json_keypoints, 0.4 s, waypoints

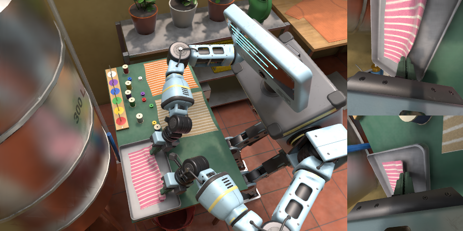R 604 -10 27, 56 1 -83, -83 -1 -56, 2. L 601 168 29, 56 -1 -83, -83 -1 -56, 2. Base. Camera 647 459 983, -15 -54 -82, -96 27 0
{"right": {"points": [536.9, -10.7, 126.7, 613.4, -9.6, 33.6, 595.2, -9.9, 21.2]}, "left": {"points": [534.3, 169.2, 128.4, 591.8, 168.4, 22.6, 610.2, 168.6, 34.9]}, "base": [0.0, 0.0, 0.000]}

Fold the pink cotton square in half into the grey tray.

{"right": {"points": [533.3, -10.2, 126.3, 612.3, -9.1, 34.8, 589.1, -9.5, 19.1]}, "left": {"points": [530.3, 168.9, 127.1, 587.2, 167.8, 20.6, 610.3, 168.3, 36.6]}, "base": [-0.1, 0.1, 0.000]}
